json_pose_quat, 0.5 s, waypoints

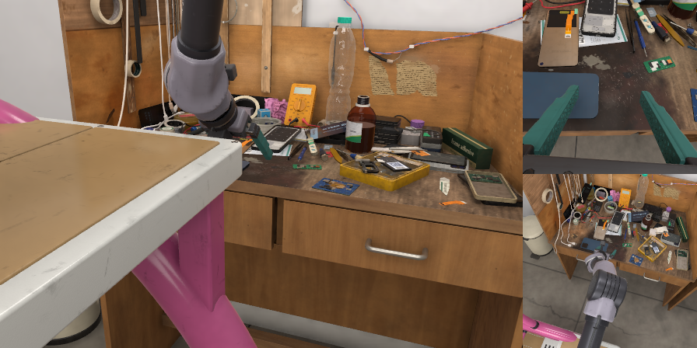R 124 718 812, 6 74 -67, 100 -8 0, 80. Camera 456 -130 1101, -31 88 -35, 94 34 1
{"arm": {"position": [0.124, 0.718, 0.812], "rotation": [0.274, -0.672, -0.620, -0.298], "gripper": 0.080}}

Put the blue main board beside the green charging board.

{"arm": {"position": [0.280, 0.717, 0.800], "rotation": [0.256, -0.698, -0.598, -0.300]}}
